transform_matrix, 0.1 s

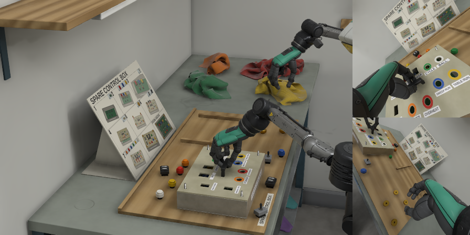R 421 -237 186, -1 0 -100, 88 48 -1, 26, tips 15 26 124, 24 68 125, 6 67 125, -10 40 66, -21 39 60. L 513 262 104, 7 -1 -100, -100 -2 -7, 7, tips 16 -36 124, 24 -57 126, 7 -58 125, -10 -43 56, -22 -42 51. Base. Camera 162 1782 898, 29 -88 -38, -95 -31 -2
right matrix: -0.478 0.879 -0.007 0.421 0.879 0.478 0.000 -0.237 0.003 -0.006 -1.000 0.186; gripper: 0.026; thumb: 0.015 0.026 0.124; index: 0.024 0.068 0.125; middle: 0.006 0.067 0.125; ring: -0.010 0.040 0.066; little: -0.021 0.039 0.060
left matrix: 0.016 -0.998 0.067 0.513 -1.000 -0.017 -0.015 0.262 0.016 -0.066 -0.998 0.104; gripper: 0.007; thumb: 0.016 -0.036 0.124; index: 0.024 -0.057 0.126; middle: 0.007 -0.058 0.125; ring: -0.010 -0.043 0.056; little: -0.022 -0.042 0.051
base: 0.000 0.000 0.000

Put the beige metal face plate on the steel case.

right matrix: -0.478 0.879 -0.006 0.421 0.879 0.478 0.000 -0.237 0.003 -0.006 -1.000 0.186; thumb: 0.015 0.027 0.124; ring: -0.010 0.040 0.065
left matrix: 0.016 -0.998 0.066 0.513 -1.000 -0.017 -0.015 0.262 0.016 -0.065 -0.998 0.104; gripper: 0.009; thumb: 0.016 -0.034 0.124; index: 0.024 -0.059 0.126; middle: 0.006 -0.059 0.126; ring: -0.010 -0.043 0.055; little: -0.022 -0.042 0.052
